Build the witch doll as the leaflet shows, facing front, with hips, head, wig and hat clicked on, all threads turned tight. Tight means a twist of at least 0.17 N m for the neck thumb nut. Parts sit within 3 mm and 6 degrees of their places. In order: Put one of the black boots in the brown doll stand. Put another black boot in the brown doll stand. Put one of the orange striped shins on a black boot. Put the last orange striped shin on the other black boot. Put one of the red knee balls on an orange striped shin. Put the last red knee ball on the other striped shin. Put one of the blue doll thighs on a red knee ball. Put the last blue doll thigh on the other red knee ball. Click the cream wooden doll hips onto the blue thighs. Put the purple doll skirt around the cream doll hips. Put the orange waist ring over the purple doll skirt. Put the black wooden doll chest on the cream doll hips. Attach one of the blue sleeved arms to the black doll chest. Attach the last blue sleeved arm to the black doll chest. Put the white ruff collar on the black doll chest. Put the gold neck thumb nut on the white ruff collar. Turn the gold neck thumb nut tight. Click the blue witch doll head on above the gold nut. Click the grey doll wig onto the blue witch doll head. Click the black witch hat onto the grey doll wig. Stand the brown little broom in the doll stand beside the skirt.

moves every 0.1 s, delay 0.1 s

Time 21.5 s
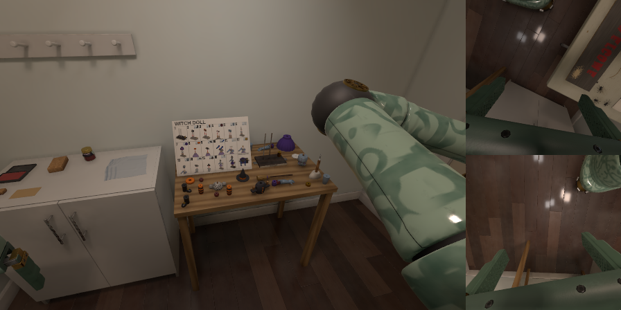C532 R614604320499600501411500454110e546533332 L397605291500600500412500453110e373560224 E472533

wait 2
B502500499
B504499499
R500500500 L500500500 B506498498
B507498497
B509497496
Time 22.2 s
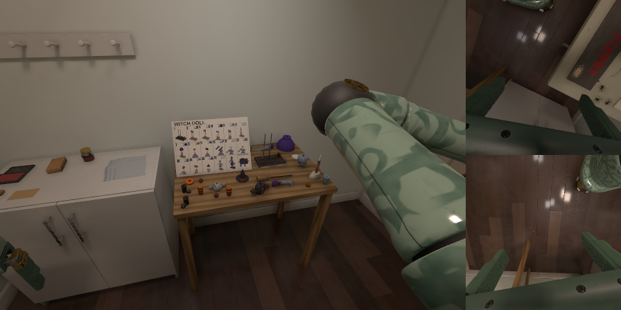C532 R614604320499600501411500454110e546533332 L397605291500600500412500453110e373560223 E472533

B511497496
B513496496
B515496495
B517496494
B518495493
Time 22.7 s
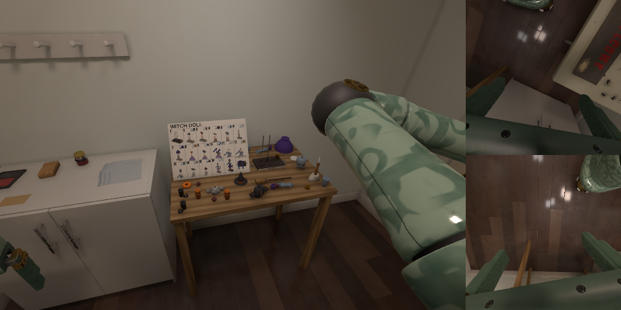C532 R614604320499600501411500454110e546533332 L397605291500600500412500453110e373560223 E472533

B519494493
B521494493
B522494492
B524493491
B525493491
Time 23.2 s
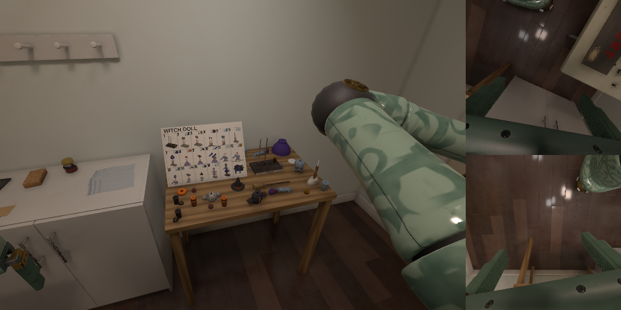C532 R614604320499600501411500454110e545533331 L397605291500600500412500453110e373560222 E472533

B526493491
B527493491
B528492490
B529492489
B530491489
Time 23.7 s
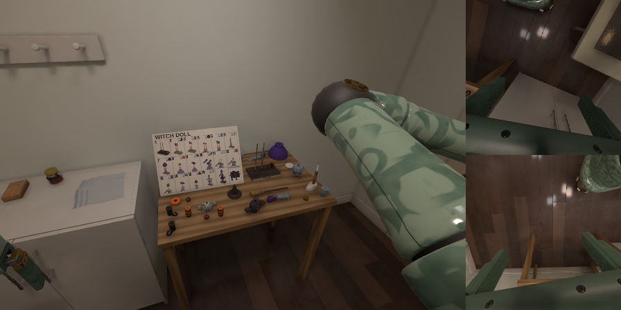C532 R614604320499600501411500454110e546533331 L397605291500600500412500453110e373560222 E472533

B530491489
B530491489
B531491489
B532491489
B532491489
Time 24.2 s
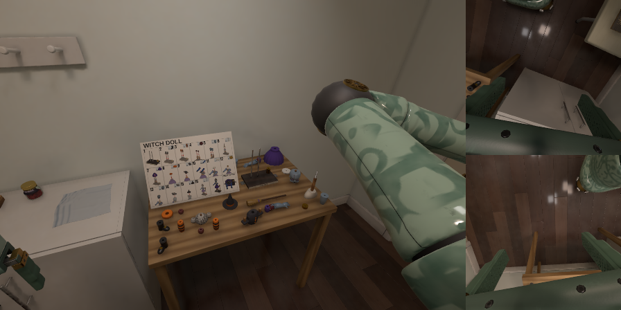C532 R614604320499600501411500454110e545533331 L397605291500600500412500453110e373560222 E472533

B532491489
B532491489
B531491488
B531491488
B531491489
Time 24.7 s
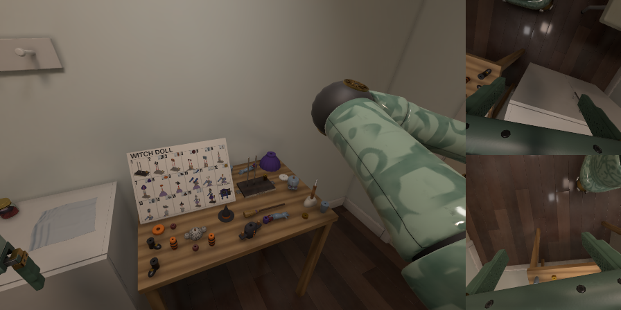C532 R614604320499600501411500454110e545533331 L397605291500600500412500453110e373560221 E472533

B531492489
B530492489
B529492490
B528492490
B527492490
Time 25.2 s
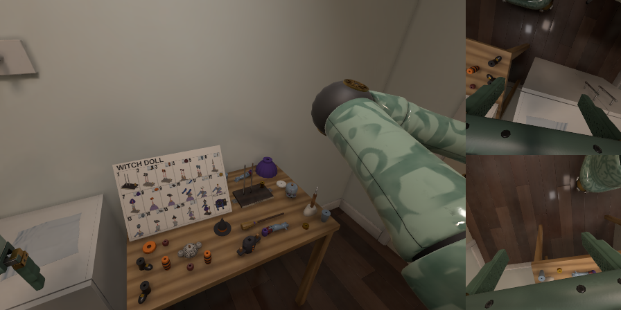C532 R614604320499600501411500454110e546533332 L397605291500600500412500453110e373560224 E472533

B526492490
B525493491
B524494492
B523494492
B521494492
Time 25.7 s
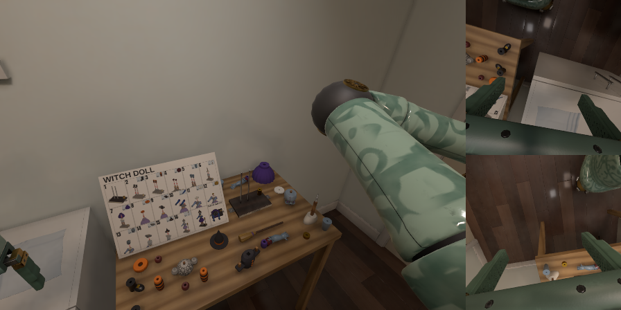C532 R614604320499600501411500454110e546533331 L397605291500600500412500453110e373560222 E472533

B519494493
B518495494
B517495494
B515496494
B513496495
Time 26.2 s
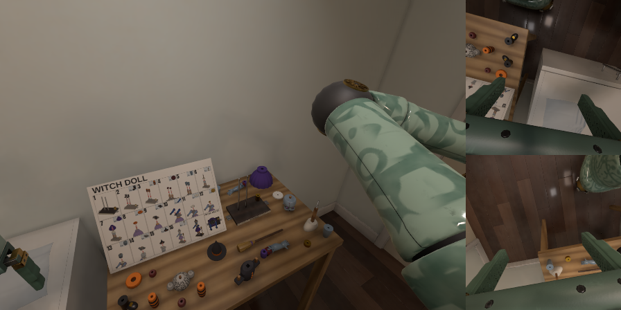C532 R614604320499600501411500454110e546533332 L397605291500600500412500453110e373560224 E472533

B511497496
B510497497
B508498497
B506498498
B504499499
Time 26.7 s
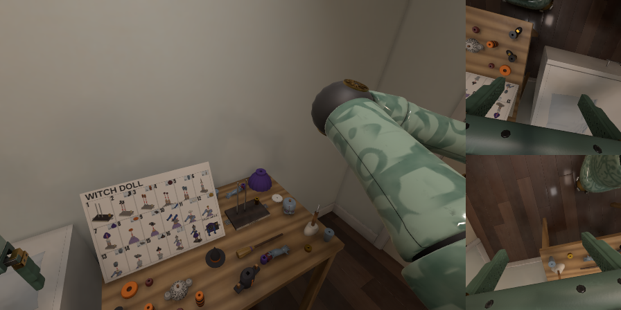C532 R614604320499600501411500454110e546533332 L397605291500600500412500453110e373560223 E472533

hold
hold
hold
E509507
E532525
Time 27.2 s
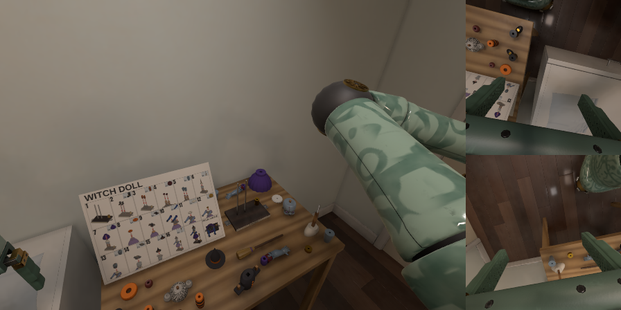C532 R614604320499600501411500454110e546533332 L397605291500600500412500453110e373560224 E472533

E562549
E585567
E588569
E567553
hold
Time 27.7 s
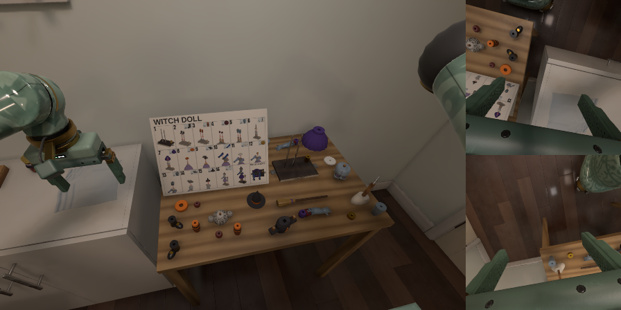C548 R638599278500600501401500486110e578527313 L424599323500600500401500485110e379554269 E492548

hold
hold
hold
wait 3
B502502500
B507506500
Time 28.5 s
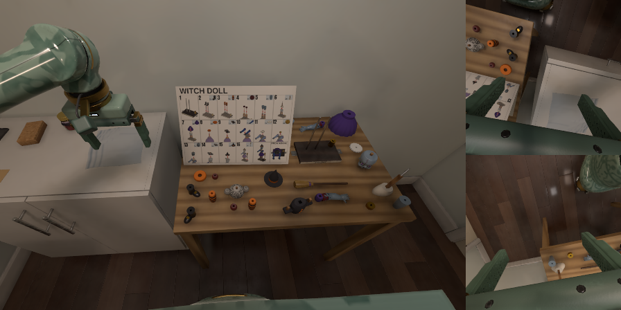C552 R642597266500600501400500495110e585526306 L433597331500600500400500495110e383552280 E497552

B513512500
B518517500
B522520500
B524522500
B523522500
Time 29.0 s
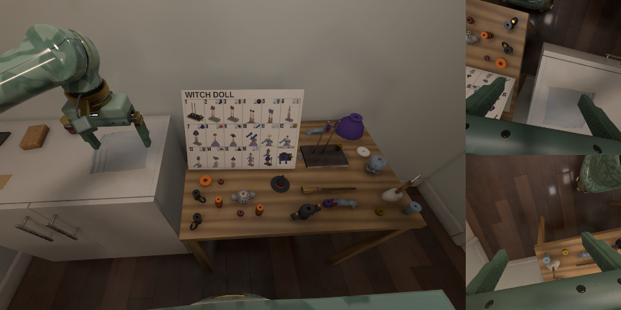C552 R642597266500600501400500495110e586526306 L433597331500600500400500495110e383552280 E497552

B521519501
B516515501
B511510500
hold
hold
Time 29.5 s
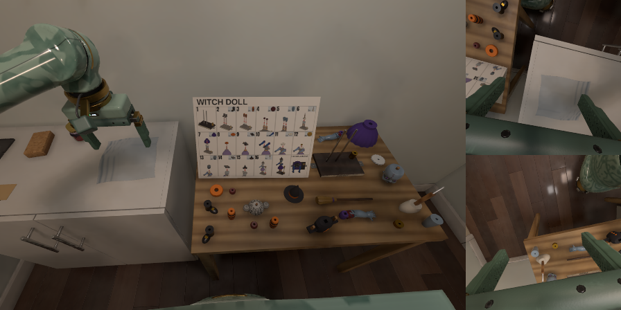C552 R642597266500600501400500495110e586526306 L433598330500600500400500495110e383552280 E497552

hold
hold
hold
hold
hold
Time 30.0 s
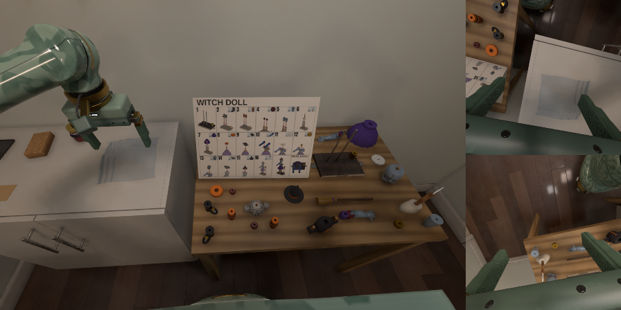C552 R642597266500600501400500495110e585526306 L433597331500600500400500495110e383552280 E497552

hold
B500500504
B500500515
B500500529
B499500543
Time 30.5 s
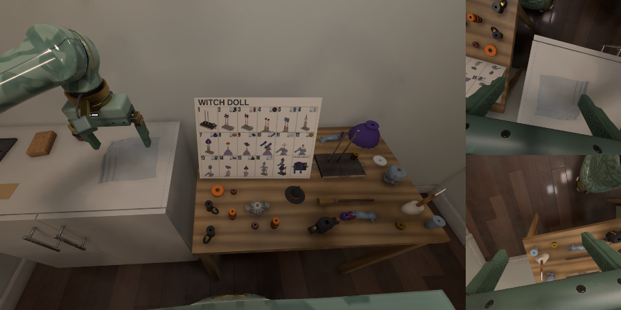C552 R642597266500600501400500495110e585526306 L433597331500600500400500495110e383552280 E497552

B499500556
B499501565
B499501572
B499500575
B499500575
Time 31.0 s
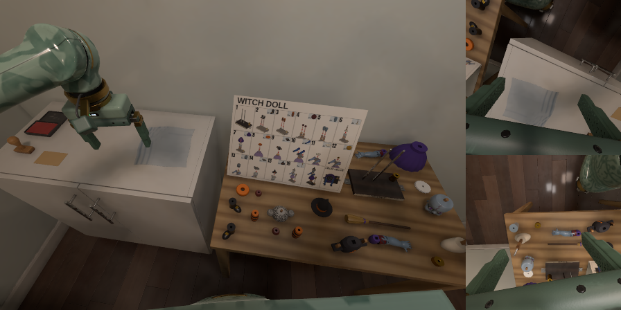C552 R642597266500600501400500495110e585526306 L433597331500600500400500495110e383552280 E497552

B499500572
B500501566
B500500557
B500500545
B499500531
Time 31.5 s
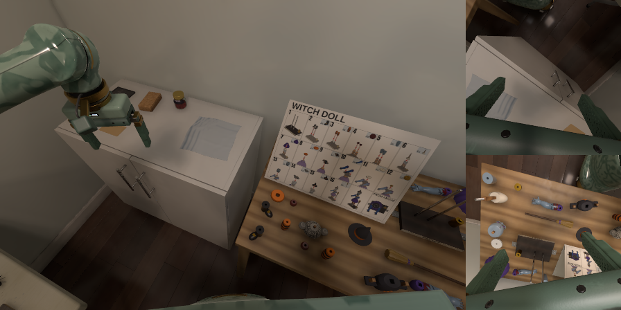C552 R642597266500600501400500495110e584526308 L433597331500600500400500495110e382552278 E497552

B500501517
hold
hold
hold
hold
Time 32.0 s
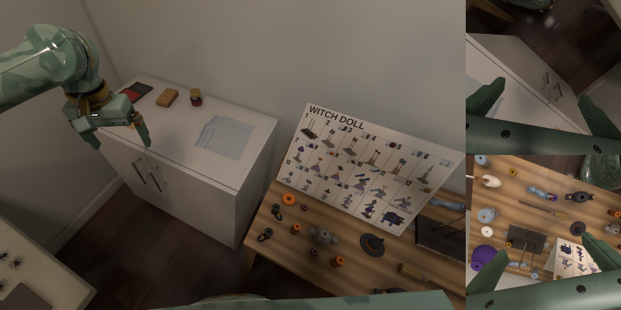C552 R642597266500600501400500495110e586526306 L433597331500600500400500495110e383552280 E497552

hold
hold
R499499501500498500496 L501500499500502500497
R497498505501491499500 L508504497501510498500
R493496511502481498493 L517510494502521497495
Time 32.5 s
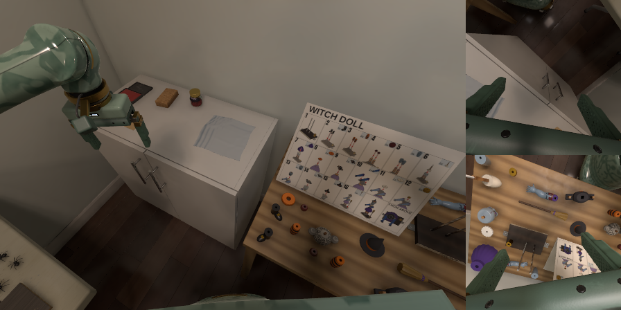C552 R642597267500600501400500494106e585526306 L433597331500600500400500495107e383553280 E497552

R488494519503470498500 L526515492505533495500
R485492525504461497493 L533519489506543494494
R484491527504456495500 L537521488508548494500
R484490528504455494492 L538522487510549495494e513536496
R483490529503454493500 L538522487512548496500e515538494
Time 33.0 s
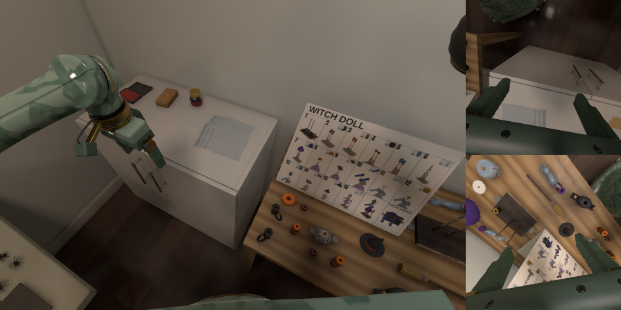C552 R636594277503600507419507442092e574526309 L447606326510599505416505555096e386564280 E497552

R483490529503454492493 L539522487513548496495e516537492
R483490528502455491500 L538521488514548497500e517534491
R483490528502455491492e469528503 L538521488515548498494
R483490529501455490500e472560502 L538521487517548499500
R483491529501454489493e479575497 L539522487519547499495
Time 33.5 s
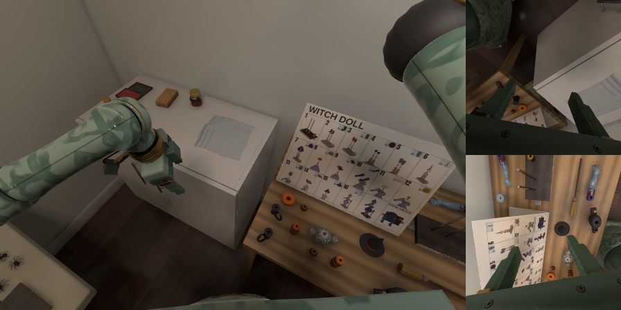C552 R627588292509598517489518402069e557532311 L467617320524596513489489599079e395582276 E497552

R483492529500454488500e485569491 L539521488520546500500
R483491527500455488493e489555489 L538520487521546501494
R483491526499458487500e494543487 L538521487523545502500
R485492525499461487497e494534488 L538521487524545502494
R488494520500468490500e496521492 L538521487525544503500
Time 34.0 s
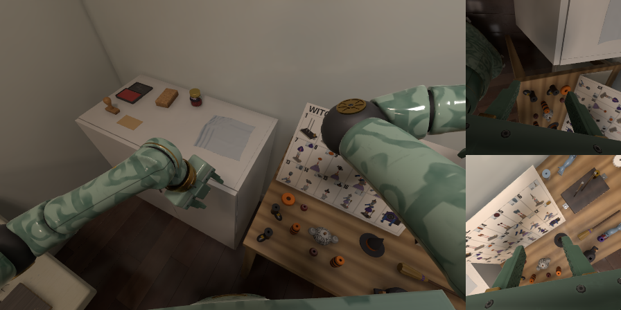C552 R618584307514596526567510426055e548564307 L487629313537590521564459565068e405596269 E497552

R492495514500477493500e498512495 L537521487526543504495
R496497507500488496500 L538521487528542504500e511506500
L537521488529541505494e511504503
R500499500 L537521488530540506500
R501499500 L537521487531539506495
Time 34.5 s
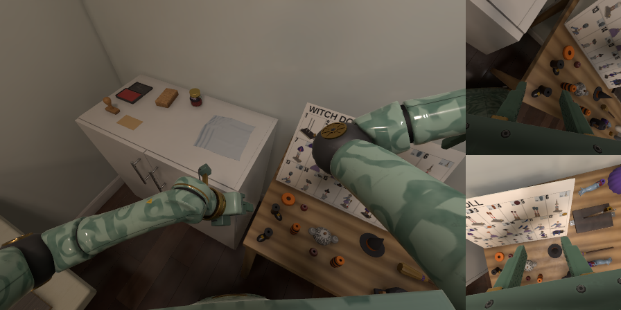C552 R614582313516594530589499454052e546570304 L507640307550582527586454480051e412601268 E497552

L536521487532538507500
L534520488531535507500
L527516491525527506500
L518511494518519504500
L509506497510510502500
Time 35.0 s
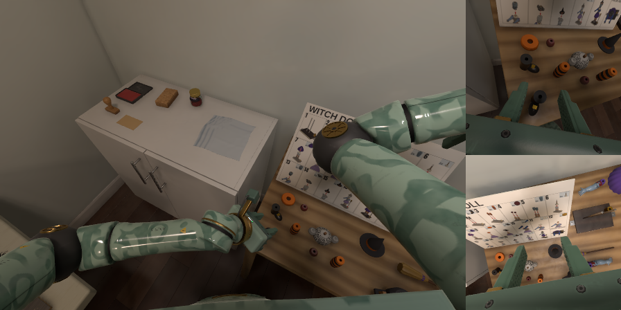C552 R615581313516594530589500454052e547570304 L524650301560573533559488420046e422602272 E497552

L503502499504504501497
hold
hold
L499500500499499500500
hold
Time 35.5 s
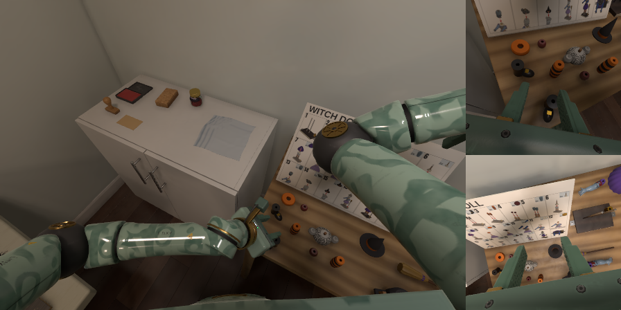C552 R615581313516594530589500454052e547570304 L528652300562571534548500412043e423602273 E497552

hold
L505500493500501500500
L510500487500503500500
L512499485500503500500
L511499488500502500500
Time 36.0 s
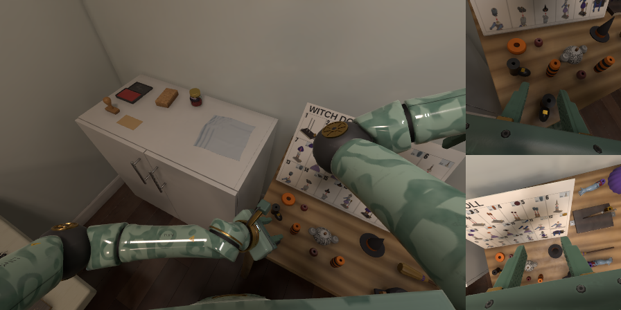C552 R615581313516594530589500454052e547570304 L530652297563571533547500411043e425602272 E497552

L506499492
L502500497500501500500
hold
hold
L500510500
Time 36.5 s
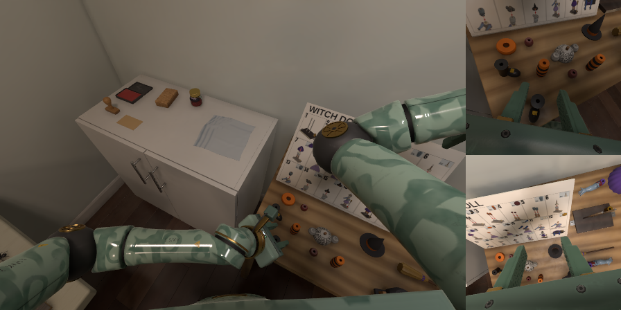C552 R615581313516594530589500454052e547570304 L533652294563571531544500410043e427603272 E497552

L500520500
L500526500
L500527500
L500525500e506506491
L500520500e505505492
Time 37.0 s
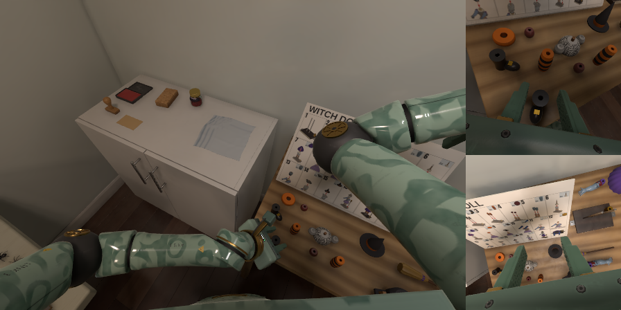C552 R615581313516594530589500454052e547570304 L533662294563571531544500410043e429605270 E497552

L500511500e503503496
Le501501499
hold
L500500499500501500460
L500500499500501500460
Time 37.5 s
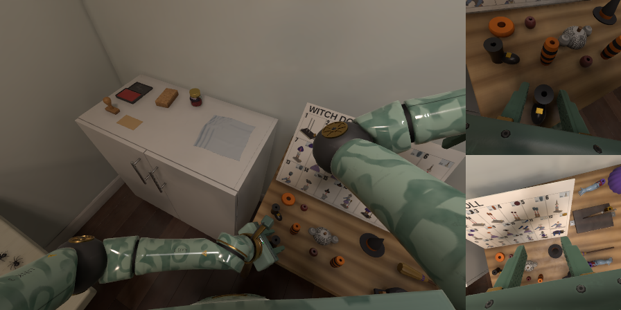C552 R615581313516594530589500454052e547570304 L533667294563571531544500410043e430606268 E497552

L500500500500500500462
hold
hold
hold
L499487500
L499472500
